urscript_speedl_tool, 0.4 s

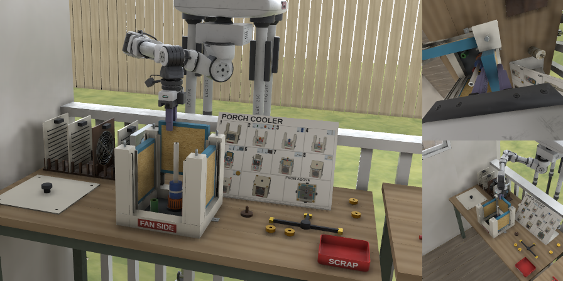R -116 401 1489, 0 100 0, 27 0 96, 22. Base. Camera 658, 1 29 96, 100 -3 0

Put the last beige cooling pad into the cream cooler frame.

speedl(in_tool([-0.002, 0.001, 0.117, 0.00, 0.00, 0.00]), a=5)
rq_move(216)
set_base([0.000, 0.000, 0.000])
